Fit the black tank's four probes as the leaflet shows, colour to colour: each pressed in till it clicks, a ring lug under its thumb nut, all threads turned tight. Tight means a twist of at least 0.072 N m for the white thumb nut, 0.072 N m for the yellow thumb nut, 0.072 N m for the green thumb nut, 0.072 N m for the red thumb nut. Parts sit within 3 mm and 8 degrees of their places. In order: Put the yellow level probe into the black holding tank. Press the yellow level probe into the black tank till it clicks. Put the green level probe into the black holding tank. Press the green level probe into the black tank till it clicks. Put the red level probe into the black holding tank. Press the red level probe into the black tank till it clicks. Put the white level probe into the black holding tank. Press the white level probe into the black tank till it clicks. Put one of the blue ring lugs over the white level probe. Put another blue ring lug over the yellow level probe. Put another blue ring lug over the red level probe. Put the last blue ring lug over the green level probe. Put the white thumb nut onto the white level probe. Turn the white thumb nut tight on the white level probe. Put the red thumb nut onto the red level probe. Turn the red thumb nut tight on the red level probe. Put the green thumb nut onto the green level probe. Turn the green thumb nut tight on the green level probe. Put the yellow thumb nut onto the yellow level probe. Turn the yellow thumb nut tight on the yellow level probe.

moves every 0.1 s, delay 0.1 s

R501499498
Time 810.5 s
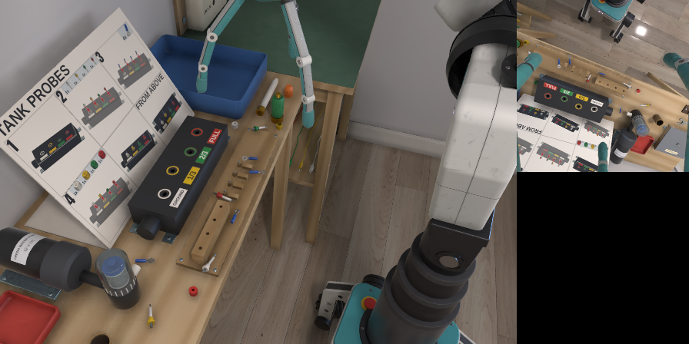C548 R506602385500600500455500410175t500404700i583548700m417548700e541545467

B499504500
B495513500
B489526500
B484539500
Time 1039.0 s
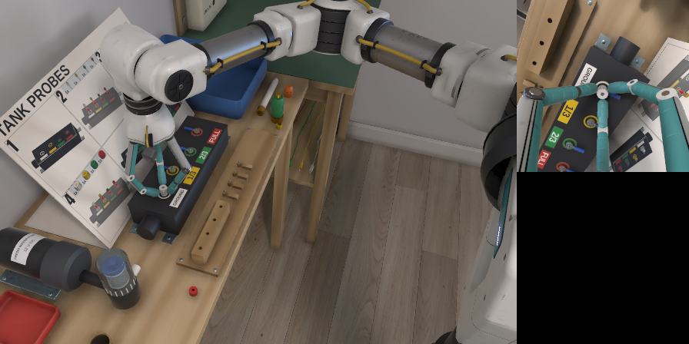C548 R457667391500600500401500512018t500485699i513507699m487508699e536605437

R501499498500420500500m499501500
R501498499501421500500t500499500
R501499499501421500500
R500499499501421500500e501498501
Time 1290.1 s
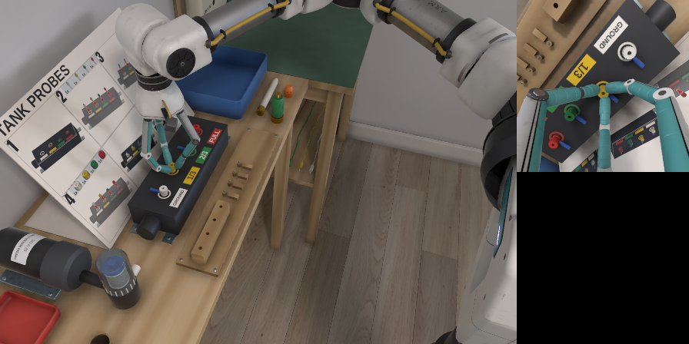C548 R459668407500600500402500520009t500490699i512503699m493507699e544584442

R500498498500531500500i476495491m513484492
R500498498500532501500
R500498498500532501500i474497491
R500498499500532501500e499497499
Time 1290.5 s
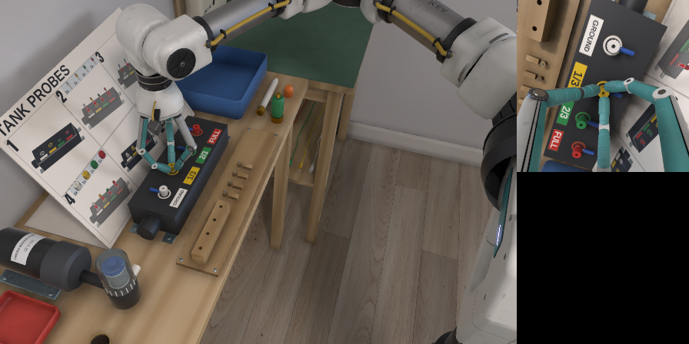C548 R459668406500600500415500553008t500490699i511501699m492507699e544583442

R501498500500530500500t500517494i476500492m514482492
R501498500500522500500i476501492m513480491
Ri475503491m512479491
Rt501515494m511477491
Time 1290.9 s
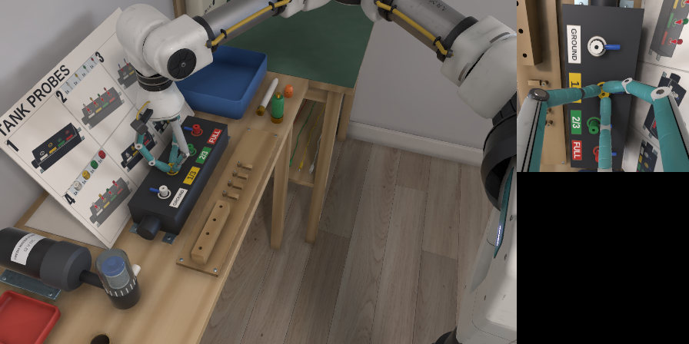C548 R459668406500600500432500573008t500490699i511500698m493509699e544582441

Rt501515494i474504491m511476491
hold
hold
Rt500508497i489499496m507490496
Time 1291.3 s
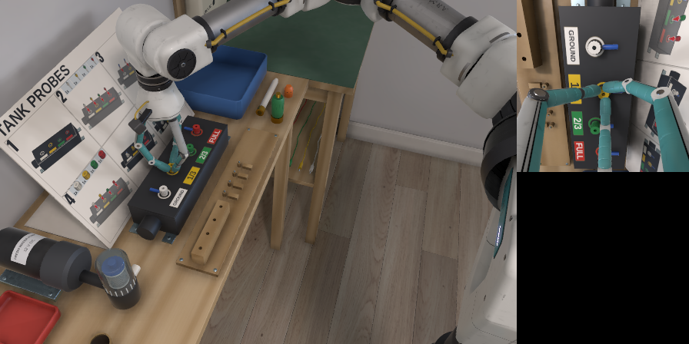C548 R459668406500600500433500574008t500490699i511500698m493508699e544582441

Rt500501500i500499500m501500500
Rt500499500i501501500m499500500
Rt500499500i500502500m497500500
Rt500498500i500503500m497500500
Rt500498500i501503500m497501500
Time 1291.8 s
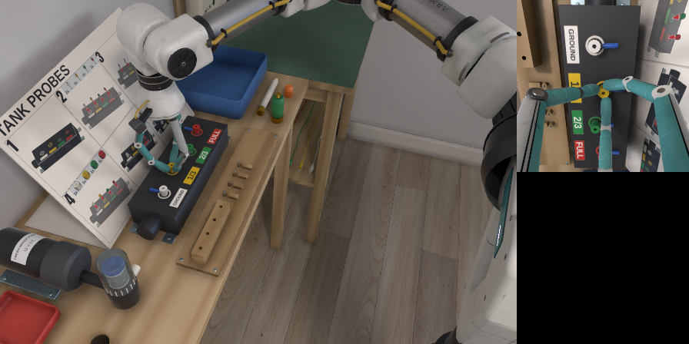C548 R459667407500600500433500574013t500488699i514499699m492509699e544582441

R500499499t500495500i503507500m495501500
Rt500495500i503509500m495500500
Ri501507500m495500500
hold
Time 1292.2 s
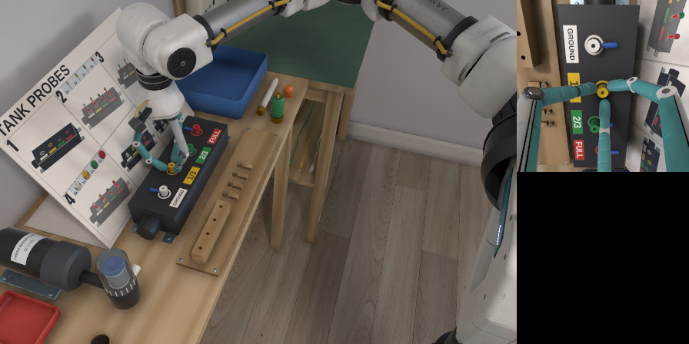C548 R459667407500600500433500574022t500482699i517508699m486510699e544582441

R501496498500503500500
R501490497500509500500m499499500
R500485497501519500500
R500482497501531500500
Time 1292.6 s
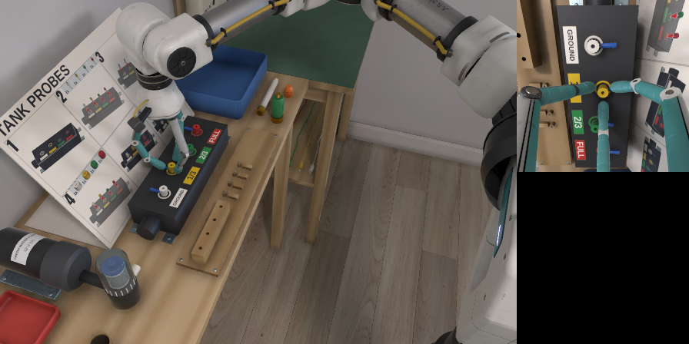C548 R459666407500600500437500578024t500482699i516510699m484509699e544581441

R501483498500536500500e500488497
R501486498500535500500
R501489499500527500500i500500501m500500501
hold
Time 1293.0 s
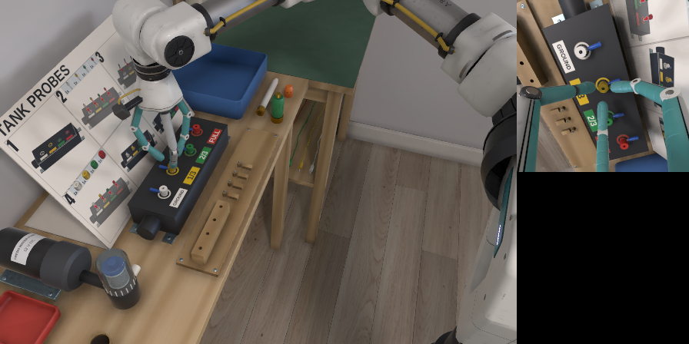C548 R459661406500600500470500595024t500482699i516510699m484509699e544577440

hold
R501498499500502500500
hold
hold
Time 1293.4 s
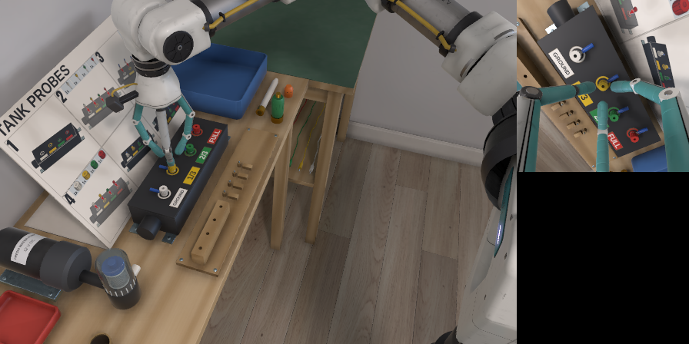C548 R459660406500600500479500598024t500482699i516510700m484509700e544577440

R511491495t500497501i502501500m498502500
R523482491t500491501i507504500m493504500
R538471486t500486500i512506500m488507500
R548464483t500486500i513507500m487507500e532479514
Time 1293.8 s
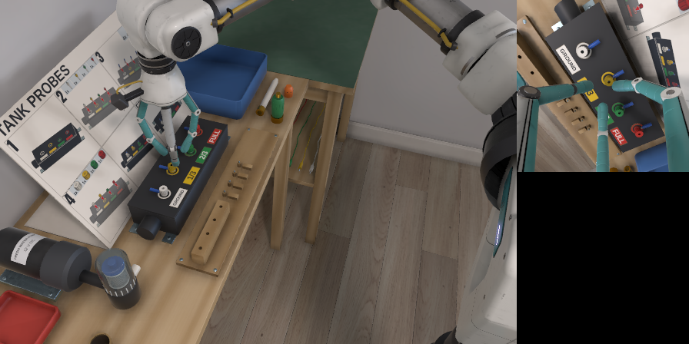C548 R465656404500600500479500598040t500473700i523513700m478513700e548575443

R553461481
R552462482t500496500
R545467484
R535474487
